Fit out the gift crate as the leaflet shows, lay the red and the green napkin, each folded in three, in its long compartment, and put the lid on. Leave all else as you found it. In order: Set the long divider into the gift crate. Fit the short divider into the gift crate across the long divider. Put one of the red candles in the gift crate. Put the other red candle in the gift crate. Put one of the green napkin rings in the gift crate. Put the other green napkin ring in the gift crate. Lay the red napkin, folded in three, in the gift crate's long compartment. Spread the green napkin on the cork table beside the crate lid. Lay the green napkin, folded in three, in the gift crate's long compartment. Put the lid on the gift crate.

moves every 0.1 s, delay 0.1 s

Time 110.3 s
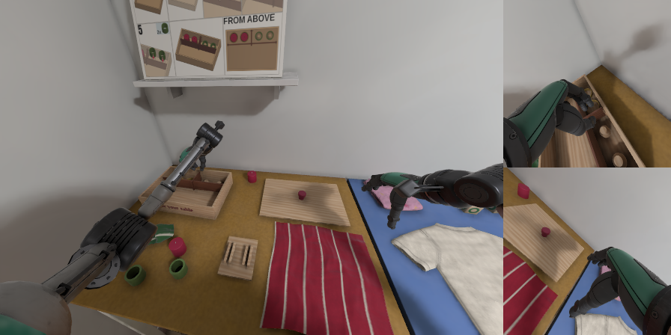C536 R582593327500599511498489599096t515488623i521606624m504606625r487607622l472604602e608583226 L443599391496598518593510465017t515469624i524437626m507437625r490460565l479460558e433575298 E514526

L542491507488515498500
L532494505491512498500
L522496503495508499500
L511498501498504500500
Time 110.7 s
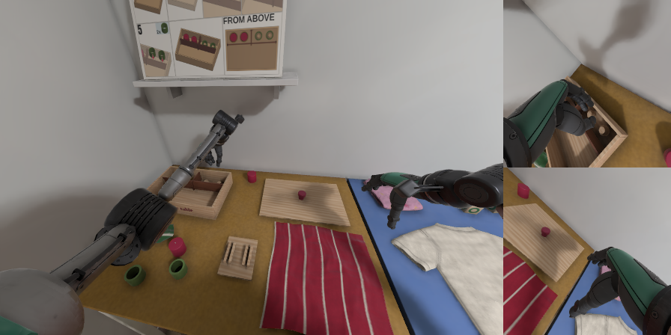C536 R582593327499599510498490599096t515488623i521606624m504606625r487607622l472604602e608583226 L460596393500600502584501445017t515469624i524437626m507437625r490460566l479461559e444567303 E514526

hold
hold
hold
Lt500502501i500498501
Lt500510502i499488502m499507494
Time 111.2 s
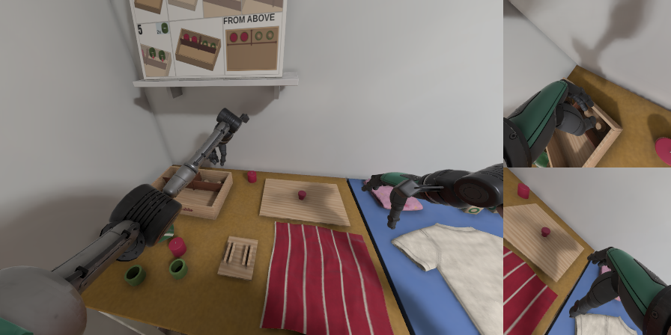C536 R582593327499599510497490599096t515488623i521606624m504606625r487607622l472604602e608583226 L463596393500600500582500442017t515469624i524436626m507437625r490460566l478461559e446566303 E514526

Lt499525502i498473502m498518477
Lt500534500i495466499m499518462
Lt500532497i492471496m500509461
Lt501521496m500501475
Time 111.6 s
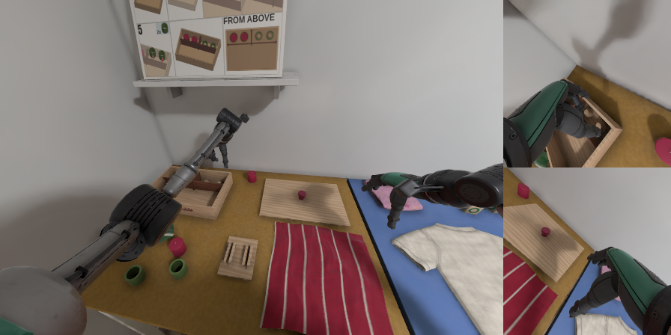C536 R582593327499599510497490599096t515488623i521606624m504606625r487607622l472604602e608583226 L463596393500600500582500442052t515498626i521405627m505456594r490460566l478461559e446566303 E514526

Lm501501490
Lt500504499i499498499m501501495
hold
hold
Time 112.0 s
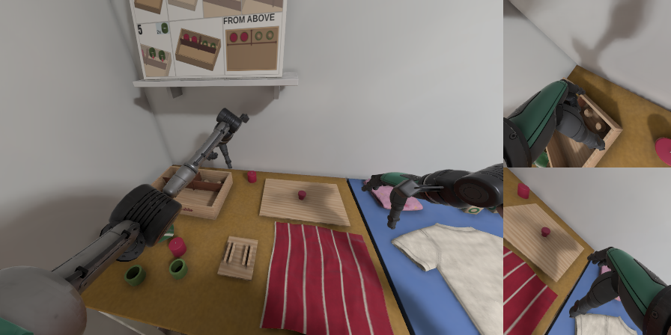C536 R582593327499599510497490599096t515488623i521606624m504606625r487607622l472604602e608583226 L463596393500600500582500442071t515513623i515396624m506456576r490460566l478461559e446566303 E514526

Lm500500499
L502500500500501499500t500497501i499503501
L512502501501504498500t500492502i499508501
L526504502502509497500t500489501i500511500
L540506503504513496500t500489501i500510500
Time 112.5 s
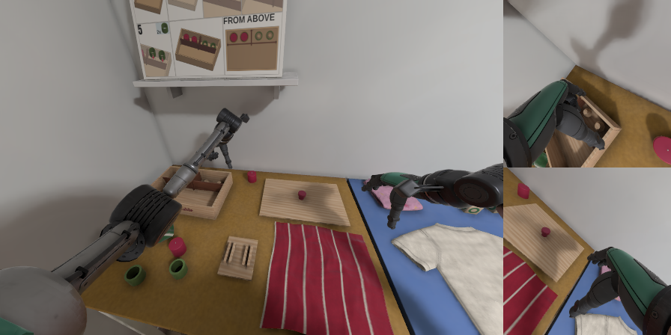C536 R582593327499599510497490599096t515488623i521606624m504606625r487607622l472604602e608583226 L464596393501600501580500441066t515510624i515401626m506456575r490460566l478461559e446567303 E514526

L548508503505516495500t500489499i500509499e510506497
L552511503505518495500t500490500i500504500e510507496
L549513503505518495500t500491500i500504500e511508496
L539518502505515495500i500504500e508510494
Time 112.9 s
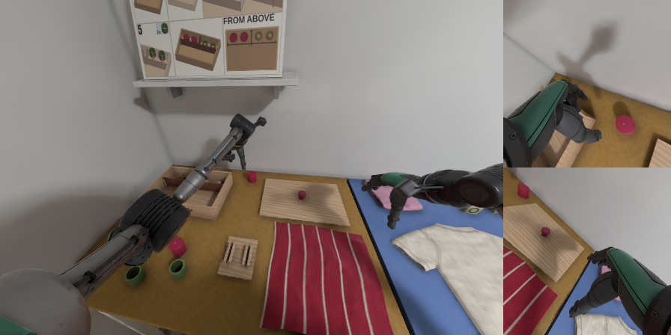C536 R582593327499599510498490599096t515488623i521606624m504606625r487607622l472604602e608583226 L483599395508600506565499424045t515495624i515414625m506456575r490460566l478461559e450569302 E514526

L526519502504511496500t500499500i500501500
L513513501503507497500t500496500i500506500m500500498r500499499l500500499
Lt500501500i500501500m500500499r500499500l501500500
Lt500496500i500505500
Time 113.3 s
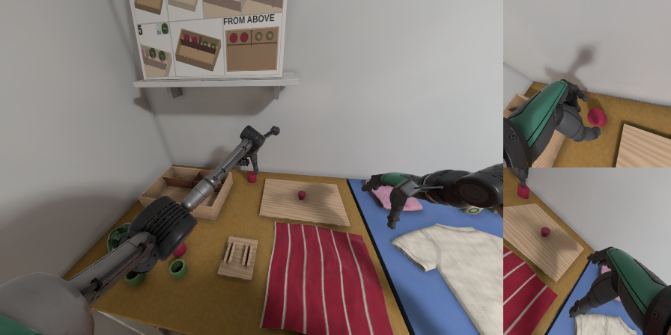C536 R582593327499599510497490599096t515488623i521606624m504606625r487607622l472604602e608583226 L496606395514599509551500414038t515490625i515417626m506456574r490460566l478461559e453572300 E514526

Lt500500499i500498500m500500501r500500501l500500501
Lt500499500
Lt500501500
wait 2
L500508501
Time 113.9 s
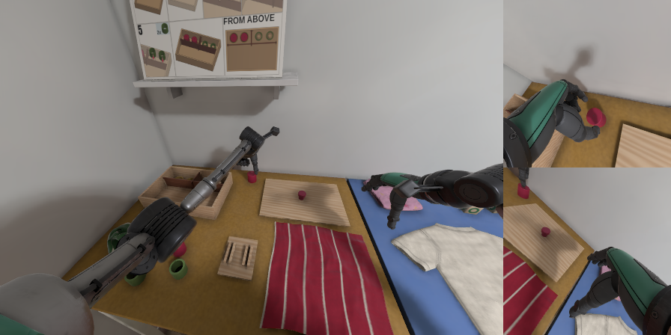C536 R582593327499599510497490599096t515488623i521606624m504606625r487607622l472604602e608583226 L496606396515598509551500414037t515489624i515417626m506456574r490460566l478461560e453573300 E514526

L500516501
L500519501
L499515501
L499508500
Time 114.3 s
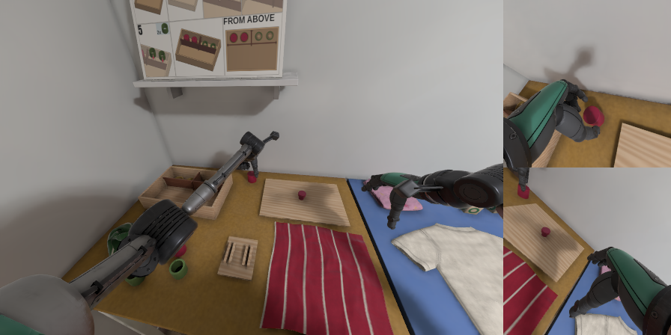C536 R582593327499599510497490599096t515488623i521606624m504606625r487607622l472604602e608583226 L496611396515598509551500414037t515489624i515417626m506456574r490460566l478461560e453574299 E514526

hold
hold
Lt500497500i500502500
Lt500495500i500505500
Lt500495500
